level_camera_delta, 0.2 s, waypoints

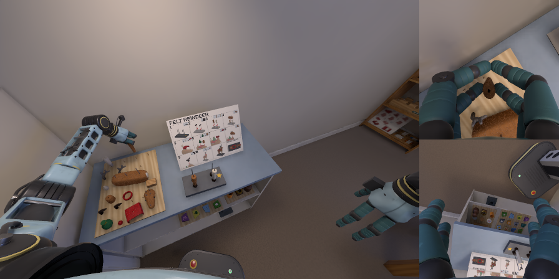R 412 422 113, -1 100 0, -80 -1 -60, 112, tips 19 -66 131, 19 66 131, -19 66 131, -19 -66 131. L -432 564 517, 7 90 42, 98 1 -19, 0, tips 19 9 128, 19 -5 126, -19 -14 130, -19 14 130. Base. Camera 727, 0 73 68, 100 0 0

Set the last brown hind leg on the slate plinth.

R500500500t500500500i500500500m500500500r500500500 L561475494500498500500t500499500i500502499m500511495r500489496 B500500500
